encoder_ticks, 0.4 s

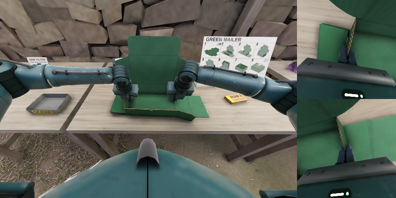R joints 80 41 -83 110 66 -87 72, 485 -145 825, 31 -1 -95, -4 -100 0, 2. L joints 92 32 -101 106 66 -75 72, 506 105 811, 38 2 -93, -10 -99 -6, 5. Torso joints 277. Base. Head 0 46. Camera 110 -1 1206, 70 0 -72, -1 -100 0
2955,2510,1103,3305,2793,1059,2864,2,3095,2415,893,3249,2805,1196,2866,5,277,0,0,2048,2044,2569

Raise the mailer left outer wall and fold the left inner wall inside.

2957,2507,1102,3303,2792,1055,2868,0,3067,2407,875,3234,2774,1206,2872,20,277,0,0,2048,2043,2569
